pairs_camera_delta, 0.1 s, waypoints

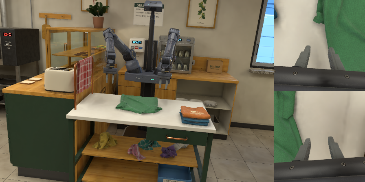R -233 -79 2075, -7 98 18, -100 -8 4, 40. L 221 -34 2020, -9 98 19, -92 -16 37, 41. Base. Camera 1452, 6 -96 -27

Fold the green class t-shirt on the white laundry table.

R: position x=-2 y=+30 z=+8 rotation rx=+0.0 ry=+0.7 rz=-0.2 | L: position x=-2 y=+29 z=+8 rotation rx=-0.3 ry=+0.6 rz=+0.1 | base forward=+0 left=+0 turn_left=+0.0
